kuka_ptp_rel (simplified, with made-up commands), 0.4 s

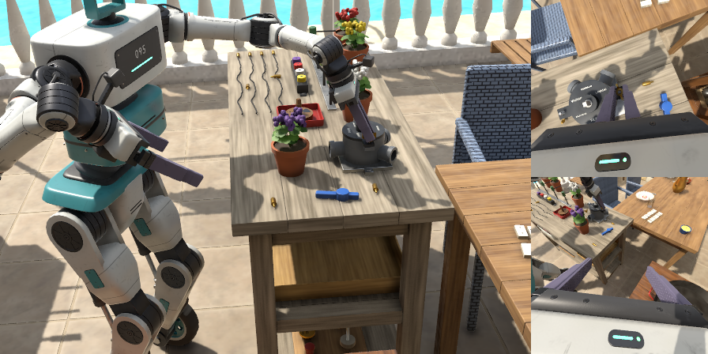R joints 51 80 -16 87 -60 94 -38, 457 -401 343, 39 64 -66, 81 -58 -9, 128. L joints 79 31 -75 72 -121 80 53, 671 230 116, 41 9 -91, 22 -98 0, 16. Torso joints 365. Base. Camera 1027 -1328 932, -34 79 -51, 93 36 -5

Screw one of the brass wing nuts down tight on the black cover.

L: PTP_REL {A1 -0.12, A2 0.26, A3 0.00, A4 0.41, A5 -0.09, A6 -0.17, A7 -0.02}
L: GRIP(40.8)
